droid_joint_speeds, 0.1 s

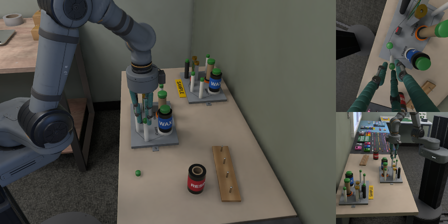R joints 70 -72 17 116 -15 54 47, 424 -138 122, 0 -1 -100, 86 51 -1, 27. Torso joints 711. Base. Camera 11 -723 718, 52 58 -62, 75 -66 0

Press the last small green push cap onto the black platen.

[-0.02, 0.02, -0.05, -0.02, -0.03, 0.09, -0.03, 0.79, 0.000, 0.000, 0.000, 0.00]
